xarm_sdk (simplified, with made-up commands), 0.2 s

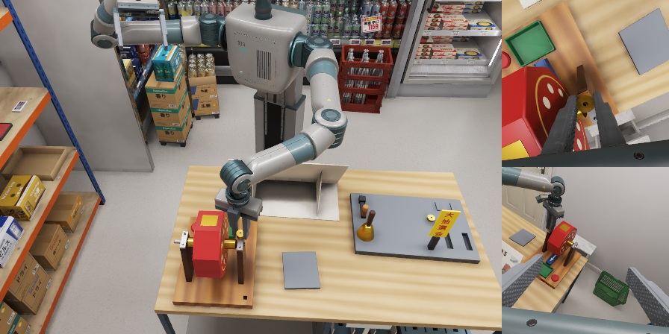R 510 -199 610, 66 56 -51, 72 -66 20, 128. L 771 288 221, 0 -1 -100, -12 99 -1, 25. Base. Camera 1337 666 1216, -60 -35 -72, -48 88 -3
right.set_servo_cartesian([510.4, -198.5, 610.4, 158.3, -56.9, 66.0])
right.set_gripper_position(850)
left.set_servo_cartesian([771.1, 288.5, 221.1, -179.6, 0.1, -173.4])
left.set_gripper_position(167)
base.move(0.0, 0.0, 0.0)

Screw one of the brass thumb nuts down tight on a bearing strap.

right.set_servo_cartesian([510.6, -198.5, 610.4, 158.2, -56.9, 66.1])
left.set_servo_cartesian([771.5, 288.1, 221.1, -180.0, 0.6, -196.4])
left.set_gripper_position(266)
base.move(0.0, -0.1, 0.0)
